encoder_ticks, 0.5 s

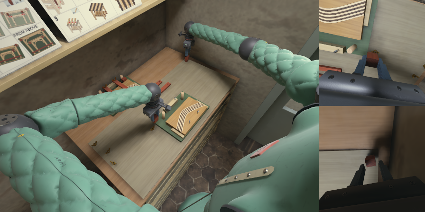R joints 61 42 -59 40 68 -80 -27, 946 -676 90, 0 0 -100, 34 -94 0, 40. L joints 88 21 -114 110 79 -67 -80, 623 -59 141, 0 0 -100, -14 99 0, 31. Torso joints 899. Base. Camera 199 224 914, 48 -36 -80, -66 -75 -5
2747,2529,1378,2502,2826,1134,1746,40,3050,2286,747,3299,2942,1285,1137,31,899,0,0,2048

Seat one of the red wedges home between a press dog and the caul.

2746,2530,1377,2506,2825,1134,1749,40,3021,2195,757,3232,2943,1287,1173,0,900,0,0,2048
